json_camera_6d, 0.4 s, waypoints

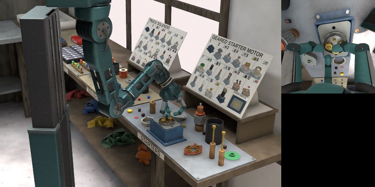R 137 100 1893, 3 90 43, -99 -4 16, 23, tips 0 -20 137, 17 10 136, -18 10 137. Base. Camera 951, 0 -92 -40
{"arm": {"position": [0.137, 0.100, 1.893], "rotation": [-0.163, 0.425, -0.890, -0.986, -0.038, 0.162], "gripper": 0.023, "thumb": [0.000, -0.020, 0.137], "index": [0.017, 0.010, 0.136], "middle": [-0.018, 0.010, 0.137]}, "base": [0.000, 0.000, 0.000]}

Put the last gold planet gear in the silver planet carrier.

{"arm": {"position": [0.156, 0.087, 1.911], "rotation": [-0.426, 0.391, -0.816, -0.904, -0.154, 0.398], "gripper": 0.024, "thumb": [0.000, -0.020, 0.137], "index": [0.017, 0.010, 0.136], "middle": [-0.018, 0.010, 0.137]}, "base": [0.000, 0.000, 0.000]}
